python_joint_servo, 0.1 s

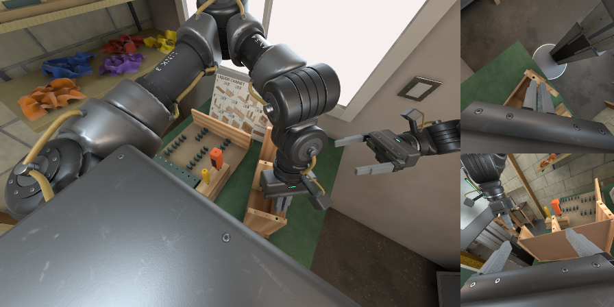R joints 86 31 -85 75 -71 64 38, 502 -106 396, -54 77 -34, 84 47 -27, 110. L joints 104 7 -92 133 -61 13 82, 277 -7 349, -24 -22 -95, -66 75 -1, 6. Torso joints 876. Base. Head 34 55. Camera 110 39 761, 47 32 -82, 56 -83 0
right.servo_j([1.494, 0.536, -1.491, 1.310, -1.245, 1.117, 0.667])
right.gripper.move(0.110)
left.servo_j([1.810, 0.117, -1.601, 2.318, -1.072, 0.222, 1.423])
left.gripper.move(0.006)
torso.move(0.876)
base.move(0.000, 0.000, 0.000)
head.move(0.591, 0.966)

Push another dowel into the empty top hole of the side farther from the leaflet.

right.servo_j([1.493, 0.536, -1.489, 1.311, -1.244, 1.115, 0.669])
left.servo_j([1.762, 0.024, -1.663, 2.285, -1.069, 0.137, 1.412])
left.gripper.move(0.000)
